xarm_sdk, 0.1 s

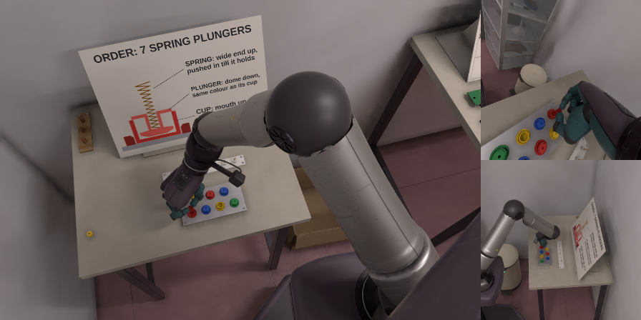R 326 381 42, 0 0 -100, -63 78 0, 1, tips 18 34 107, 19 56 108, 6 43 71, -10 41 63, -21 39 57. Base. Camera -7 271 898, 47 -3 -88, -10 -100 -2
arm.set_servo_cartesian([325.9, 380.8, 41.6, 180.0, 0.0, -141.0])
arm.set_gripper_position(9)
arm.move_thumb(17.8, 33.5, 106.8)
arm.move_index(18.6, 55.8, 108.1)
arm.move_middle(6.2, 43.4, 70.6)
arm.move_ring(-9.6, 40.5, 62.7)
arm.move_little(-21.2, 39.2, 56.5)
base.move(0.0, 0.0, 0.0)

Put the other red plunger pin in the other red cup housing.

arm.set_servo_cartesian([325.4, 381.0, 34.8, 180.0, 0.0, -141.0])
arm.set_gripper_position(0)
arm.move_thumb(18.0, 34.6, 106.2)
arm.move_index(18.6, 54.5, 107.5)
arm.move_middle(6.1, 43.3, 71.2)
arm.move_ring(-9.7, 40.7, 62.6)
arm.move_little(-21.0, 39.2, 56.4)
base.move(-0.2, -0.2, 0.0)
